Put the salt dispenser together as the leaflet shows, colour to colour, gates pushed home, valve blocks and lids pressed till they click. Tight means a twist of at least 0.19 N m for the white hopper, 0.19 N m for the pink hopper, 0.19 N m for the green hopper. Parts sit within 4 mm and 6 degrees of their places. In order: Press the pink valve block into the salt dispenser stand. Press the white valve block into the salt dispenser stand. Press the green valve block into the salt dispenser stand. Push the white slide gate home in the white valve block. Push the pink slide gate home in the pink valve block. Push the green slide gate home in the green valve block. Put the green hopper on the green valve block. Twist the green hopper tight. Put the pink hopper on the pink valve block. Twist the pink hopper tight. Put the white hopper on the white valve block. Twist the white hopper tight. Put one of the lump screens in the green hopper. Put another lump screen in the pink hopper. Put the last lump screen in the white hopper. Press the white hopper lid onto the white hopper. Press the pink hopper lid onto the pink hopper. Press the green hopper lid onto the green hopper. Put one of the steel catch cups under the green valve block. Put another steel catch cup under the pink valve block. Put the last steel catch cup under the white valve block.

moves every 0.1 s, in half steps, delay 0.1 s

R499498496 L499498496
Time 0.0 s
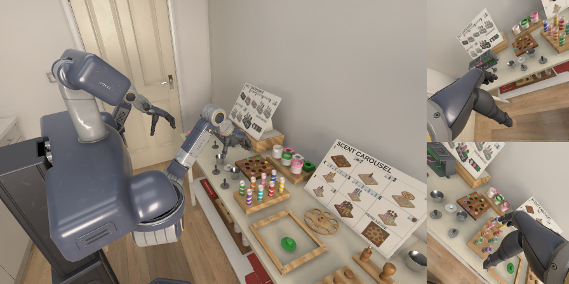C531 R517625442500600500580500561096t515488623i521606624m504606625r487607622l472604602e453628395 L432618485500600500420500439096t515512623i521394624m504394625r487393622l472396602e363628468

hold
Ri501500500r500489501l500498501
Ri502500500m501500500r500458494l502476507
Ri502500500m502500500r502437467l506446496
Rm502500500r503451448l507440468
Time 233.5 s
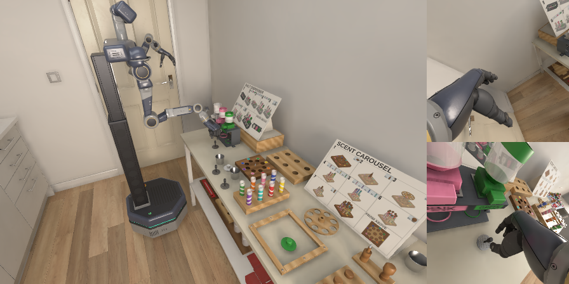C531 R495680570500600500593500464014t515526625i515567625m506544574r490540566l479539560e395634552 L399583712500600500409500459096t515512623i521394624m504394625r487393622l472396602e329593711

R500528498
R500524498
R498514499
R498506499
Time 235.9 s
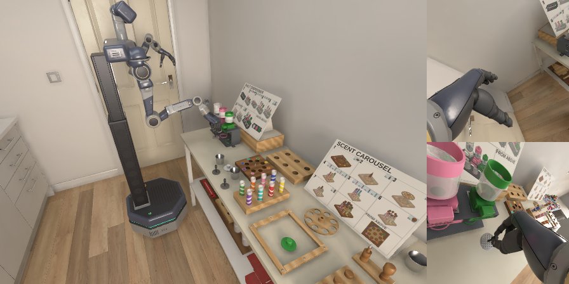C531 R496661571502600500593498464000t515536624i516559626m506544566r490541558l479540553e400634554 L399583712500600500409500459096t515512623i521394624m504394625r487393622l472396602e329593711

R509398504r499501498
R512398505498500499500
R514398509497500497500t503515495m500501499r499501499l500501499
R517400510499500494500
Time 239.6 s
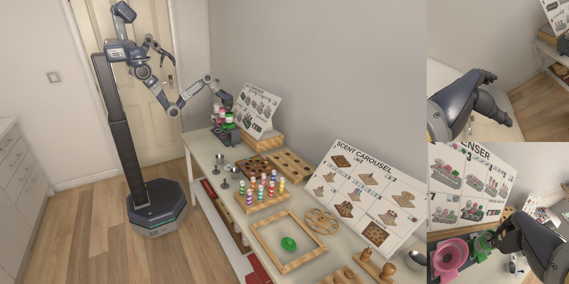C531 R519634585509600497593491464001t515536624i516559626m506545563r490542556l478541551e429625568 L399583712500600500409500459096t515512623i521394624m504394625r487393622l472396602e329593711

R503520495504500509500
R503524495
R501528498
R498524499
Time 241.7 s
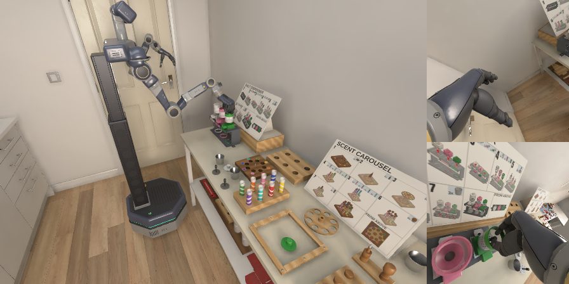C531 R520641585503600499593497464008t515532624i515564625m506545563r490542556l478541551e429625568 L399583712500600500409500459096t515512623i521394624m504394625r487393622l472396602e329593711

R495452479t500508499i501493499m500498509r501498508l501498507
R493466452t501515496i502486496m500500504r500500503l501499503
R489498420t501514496i502486496m500500497r500500497l500500498
R488524400500500502500t500493501i499504501m500500502r500500502l500500502
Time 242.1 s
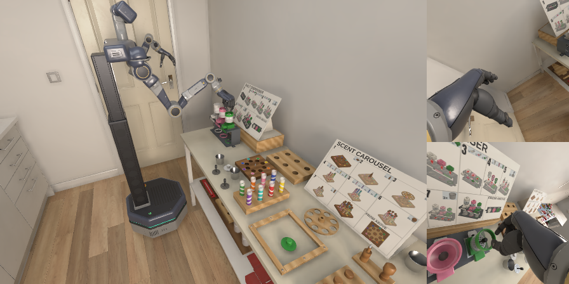C531 R519633578503600499593497464000t516540622i517556623m507544571r490541562l479539557e429625565 L399583712500600500409500459096t515512623i521394624m504394625r487393622l472396602e329593711

R487538396t499489503i498509503r500500504l500500502
R488542398m500500504l500500502
R489542402l500500501
R487542402
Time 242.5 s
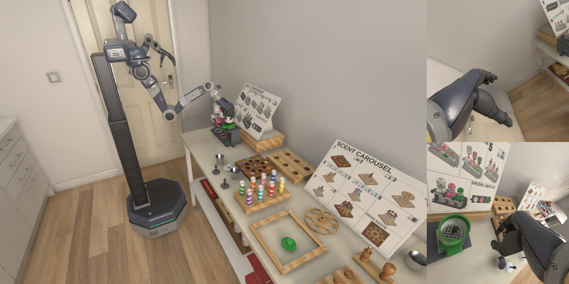C531 R517642555502600499593498464007t515531624i515563625m507543574r490541565l479539558e422629559 L399583712500600500409500459096t515512623i521394624m504394625r487393622l472396602e329593711

R486542400
R486540400500500502500
R487540402
R489542402
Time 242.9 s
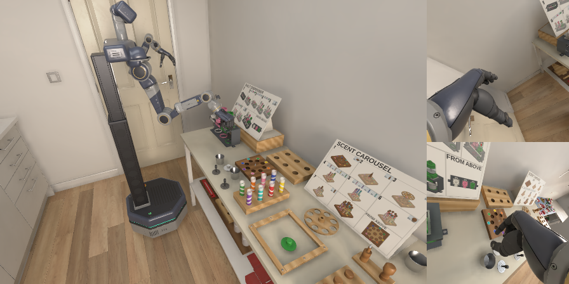C531 R514651534501600500593499464008t515531624i515563625m507543574r490541566l479539559e418631554 L399583712500600500409500459096t515512623i521394624m504394625r487393622l472396602e329593711

R488542400
R486542400
R487540402
R487540402500500500500
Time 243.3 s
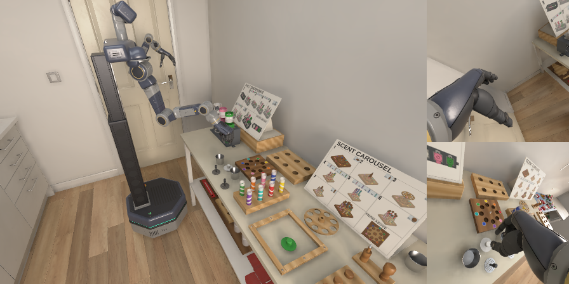C531 R512661512501600500593499465008t515531624i515563625m507543574r490541566l479539559e420630550 L399583712500600500409500459096t515512623i521394624m504394625r487393622l472396602e329593711

R486542400
R488540400
R487540402500502500500
R487540404
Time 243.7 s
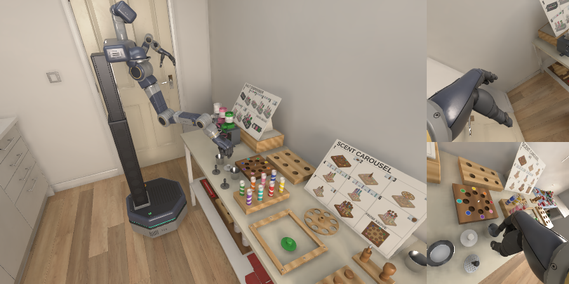C531 R510670490500600500593500465008t515531624i515563625m507543574r490541566l479539559e426628543 L399583712500600500409500459096t515512623i521394624m504394625r487393622l472396602e329593711

R488540406
R489534420
R490522441
R494512466
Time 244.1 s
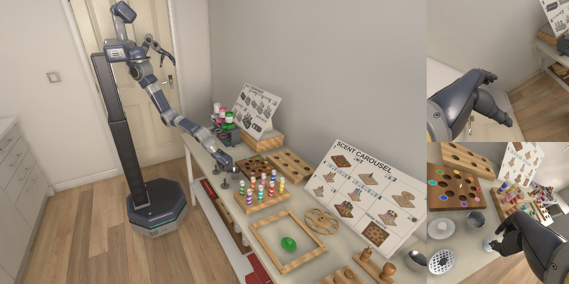C531 R508678471500600501593500464008t515531624i515563625m507543574r490541566l479539559e431623534 L400583712500600500409500459096t515512623i521394624m504394625r487393622l472396602e329593711

R497504486
hold
hold
hold
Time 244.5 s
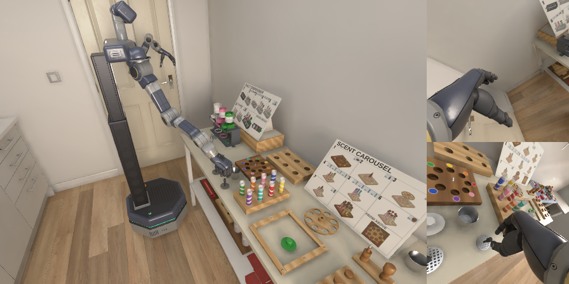C531 R507679468500600500593500464008t515531624i515563625m507543574r490541566l479539559e432622533 L400583712500600500409500459096t515512623i521394624m504394625r487393622l472396602e329593711

hold
hold
R499500502
hold
hold
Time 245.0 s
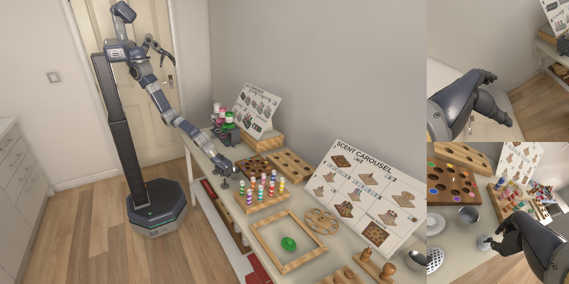C531 R507680468500600500593500464008t515531624i515563625m507543574r490541566l479539559e431623533 L399583712500600500409500459096t515512623i521394624m504394625r487393622l472396602e329593711

hold
R498512500t500496500i500504500
R498524500
R496528499500500502500
R498524499
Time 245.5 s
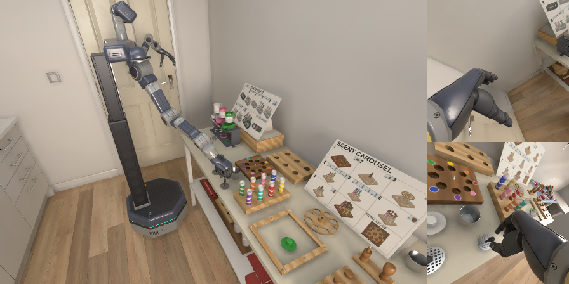C531 R507683468500600500593500464013t515527624i515566625m507543574r490541566l479539559e432622532 L399583712500600500409500459096t515512623i521394624m504394625r487393622l472396602e329593711

R498514500
hold
hold
hold
Rt500506500i500495500
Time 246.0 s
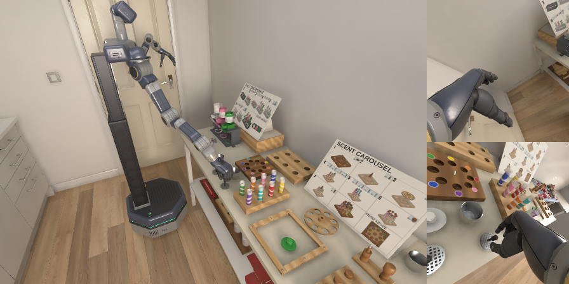C531 R507686468499600500593501464013t515527624i515567625m507543574r490541566l479539559e432622532 L399583712500600500409500459096t515512623i521394624m504394625r487393622l472396602e329593711

hold
Rt500506500i500495500
Rt500505500i500495500
Rt500504500i500495500
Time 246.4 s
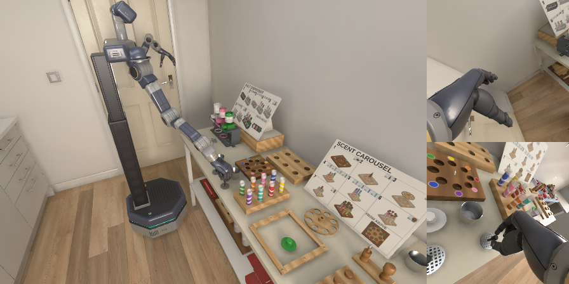C531 R507686468499600500593501464003t515534624i515561626m507543574r490541566l479539559e432622532 L400583712500600500409500459096t515512623i521394624m504394625r487393622l472396602e329593711

Rt500504500i501495500
Rt500503499i500496499
Rt501508497i502492497m500500498r500500498l500500499
Rt501513495i502487495m500500497r500500497l501500497
Rt501515495i502487495m500500497
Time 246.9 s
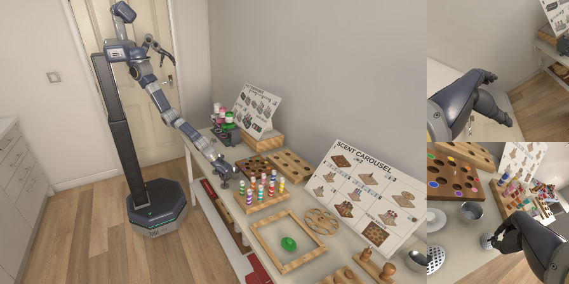C531 R507686468499600500593501464001t515535624i516559625m507543573r490541565l478539558e432622532 L399583712500600500409500459096t515512623i521394624m504394625r487393622l472396602e329593711

R498490500i502486495m500500497r500500497l501501497
R498472500t502514495m500500497r500500497
R499452515500496498500m500500497l500500498
R499434539501490498500m500500497r500500497l500500498
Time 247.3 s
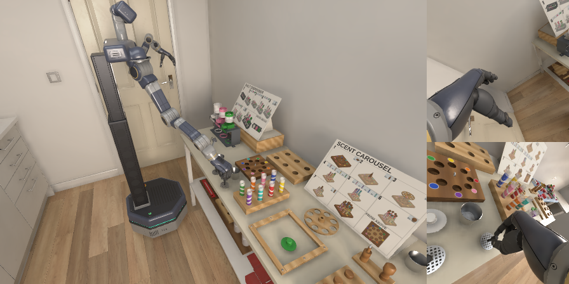C531 R507682469500600500593500464000t515536624i516558625m507543569r490541561l479540555e431623534 L400583712500600500409500459096t515512623i521394624m504394625r487393622l472396602e329593711

R498428560501486498500
R500434576501484496500m500500497r500501497l500501498
R501444588501480496500
R500452593501478496500m500500497l500501498
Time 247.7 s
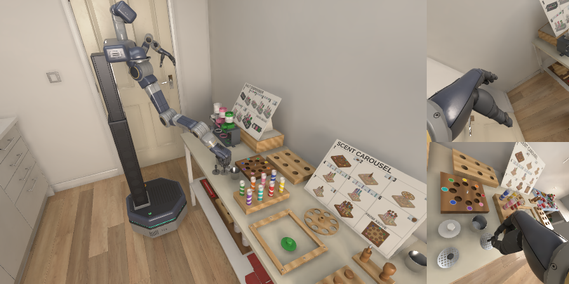C531 R507667483503600500597497475000t515536624i516558625m507544566r490541558l479541552e425628541 L399583712500600500409500459096t515512623i521394624m504394625r487393622l472396602e329593711

R498456595503478495500m500501498r499501499
R500458595503480495500
R500458595503480495500
R500456595503478495500r500501499
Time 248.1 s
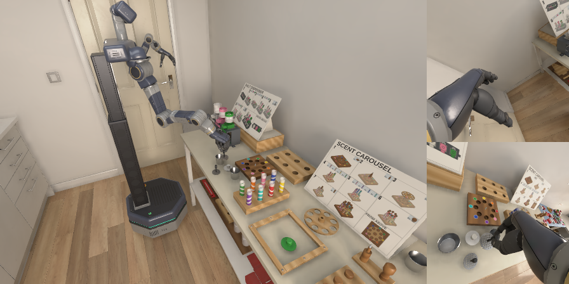C531 R507658504506600501599494490000t515536624i516558625m507545563r490542557l478541551e418631547 L399583712500600500409500459096t515512623i521394624m504394625r487393622l472396602e329593711

R500456593503478495500
R500456593503478495500
R500458593501478496500
R500458593501480496500
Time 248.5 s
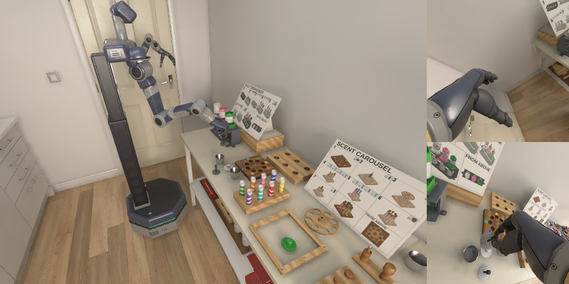C531 R508648525510599503599490507000t515536624i516558625m507545563r490543556l478541551e415632550 L399583712500600500409500459096t515512623i521394624m504394625r487393622l472396602e329593711

R500458593503480495500
R500456593503478495500
R500456593503478495500
R499456591501480496500
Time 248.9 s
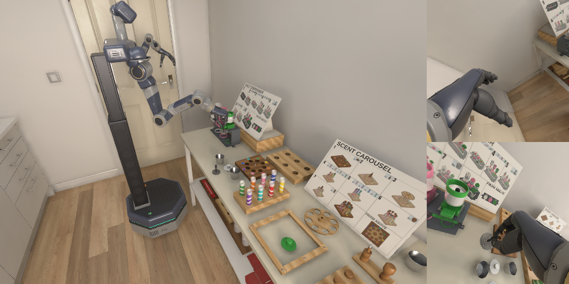C531 R508638547513599506596486523000t515536624i516558625m507545563r490543556l478541551e414632552 L399583712500600500409500459096t515512623i521394624m504394625r487393622l472396602e329593711

R499456591501480496500
R500456593502480493500
R500456593502478493500
R499458591501478496500
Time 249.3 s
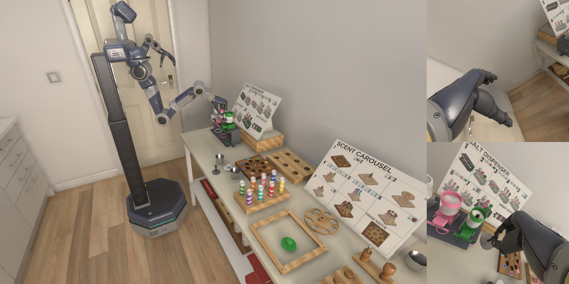C531 R508629568516598509591482537000t515536624i516558625m507545563r490543556l478541551e418631554 L399583712500600500409500459096t515512623i521394624m504394625r487393622l472396602e329593711

R501460590501480496500
R500468593503480495500
R500486593503478495500
R500508593501478494500
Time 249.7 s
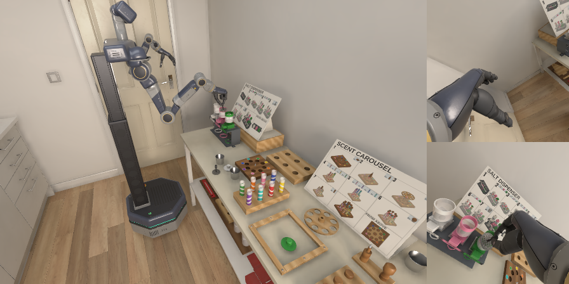C531 R508621589517598512583479551000t515536624i516558625m507545563r490543556l478541551e424629558 L399583712500600500409500459096t515512623i521394624m504394625r487393622l472396602e329593711

R500518578501482494500
R499516554501488498500
R499510529501492498500
R498504509
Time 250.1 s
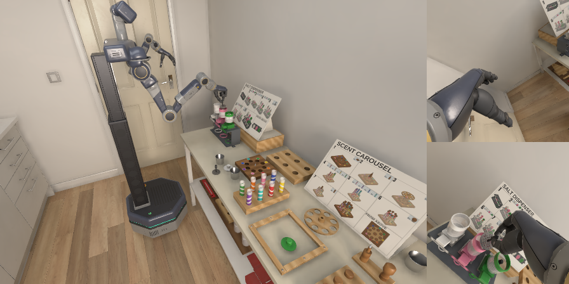C531 R508625605518597514576477561000t515536624i516558625m507545563r490543556l478541551e424629560 L399583712500600500409500459096t515512623i521394624m504394625r487393622l472396602e329593711

R498500499502500500500
hold
hold
hold
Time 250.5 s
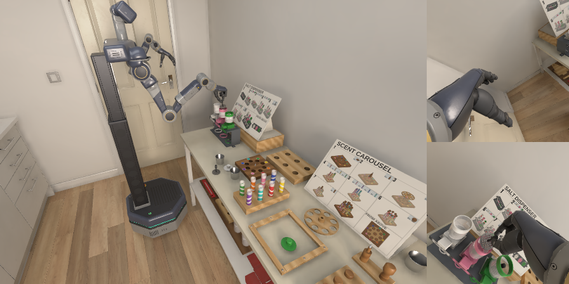C531 R508625605519597515575476561000t515536624i516558625m507545563r490543556l478541551e423629560 L399583712500600500409500459096t515512623i521394624m504394625r487393622l472396602e329593711

hold
R501498496
hold
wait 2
R497502497501500498500
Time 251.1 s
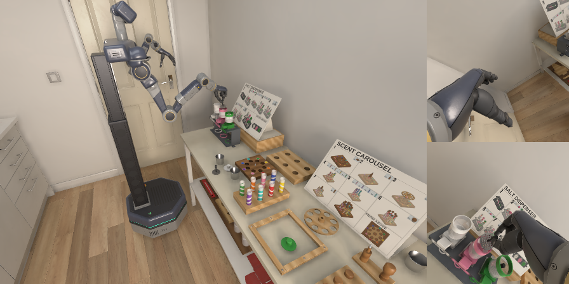C531 R508625605519597515575476561000t515536624i516558625m507545563r490543556l478541551e424629560 L399583712500600500409500459096t515512623i521394624m504394625r487393622l472396602e329593711

R497506495503500495500
R499510494
R497512495
R494508493502500500500
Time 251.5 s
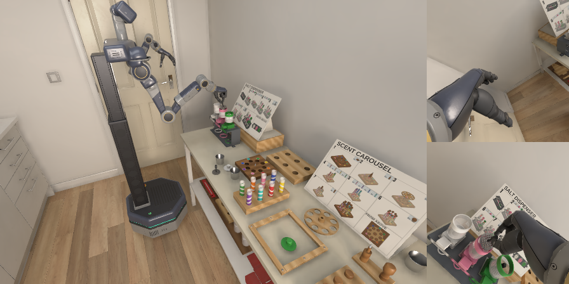C531 R508627605521596516575474561000t515536624i516558625m507545563r490543556l478541551e421630559 L399583712500600500409500459096t515512623i521394624m504394625r487393622l472396602e329593711

R492504492
R492506494
R497508497
R500510498
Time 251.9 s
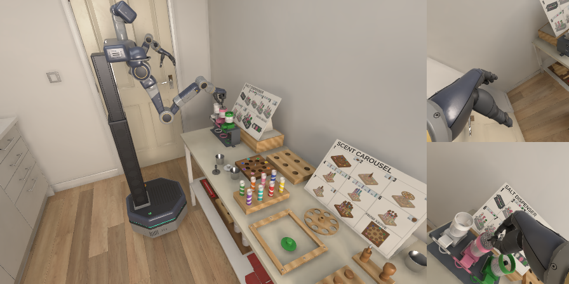C531 R507628604521596517575473561000t515536624i516558625m507545563r490543556l478541551e419631558 L399583712500600500409500459096t515512623i521394624m504394625r487393622l472396602e329593711

R500510498
hold
hold
hold
R500502500497500503500
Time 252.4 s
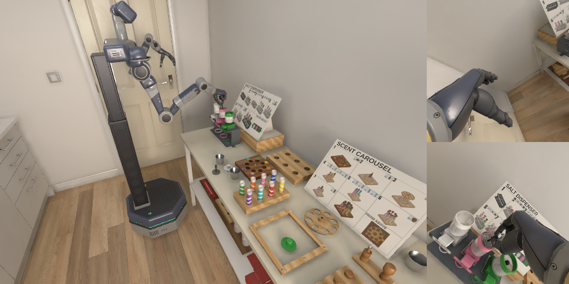C531 R507630604521596517575473561000t515536624i516558625m507545563r490543556l478541551e418631558 L399583712500600500409500459096t515512623i521394624m504394625r487393622l472396602e329593711

R502506501494500508500
R505508503492500510500
R507510502492500510500
R505510503491500513500
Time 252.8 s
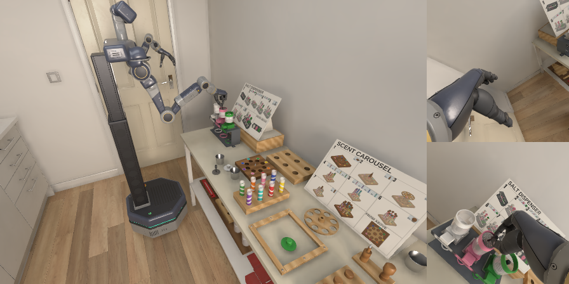C531 R508632605515598512576480562000t515536624i516558625m507545563r490543556l478541551e422629559 L399583712500600500409500459096t515512623i521394624m504394625r487393622l472396602e329593711

R505510503491500513500
R505510503490500511500
R504510501490500511500
R504514501492500510500
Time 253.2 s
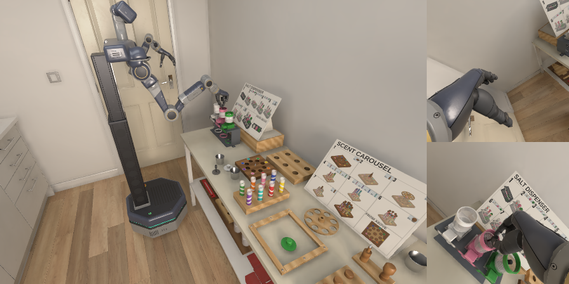C531 R509634606506600505577492563000t515536624i516558625m507545563r490543556l478541551e428627561 L399583712500600500409500459096t515512623i521394624m504394625r487393622l472396602e329593711

R504520501494500510500
R502526500
R500526498
R497522497
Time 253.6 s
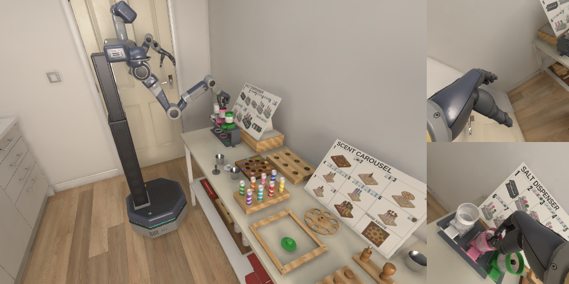C531 R510639606501600501578499563000t515536624i516558625m507545563r490543556l478541551e429626562 L399583712500600500409500459096t515512623i521394624m504394625r487393622l472396602e329593711

R497516497
R498508499
hold
hold
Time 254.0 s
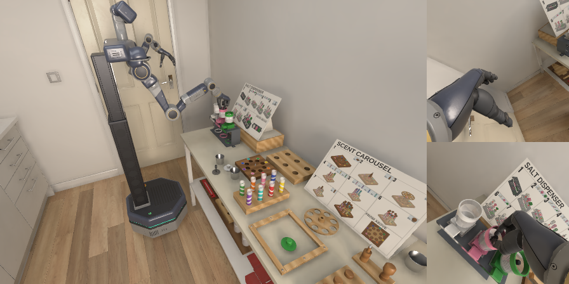C531 R510642606501600501578499563000t515536624i516559625m507545563r490543556l478541551e427627561 L399583712500600500409500459096t515512623i521394624m504394625r487393622l472396602e329593711

hold
Rt501506498i501493497
Rt500499500i500499500
Rt500498500i500501500
Rt500497500i500503500
Rt500496500i500503500
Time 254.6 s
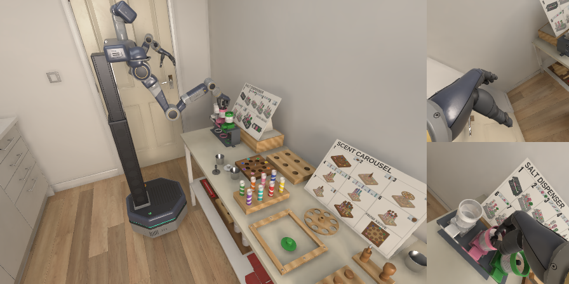C531 R510642606501600501578499563001t515536624i516560625m507545563r490543556l478541551e427627561 L399583712500600500409500459096t515512623i521394624m504394625r487393622l472396602e329593711

hold
Rt500494501i499504500
Rt500493501
Rt500493501i499505500
Rt500492501
